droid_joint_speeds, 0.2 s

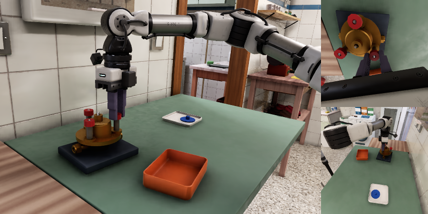R joints 29 108 -92 91 -71 88 55, 754 171 974, -1 0 -100, 13 -99 0, 23. Torso joints 609. Base. Camera 322 626 1183, 53 -80 -29, -83 -56 5

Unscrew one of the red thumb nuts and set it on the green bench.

[0.00, -0.03, 0.03, 0.00, -0.03, 0.03, -0.32, 1.00, 0.000, 0.000, 0.000, 0.00]
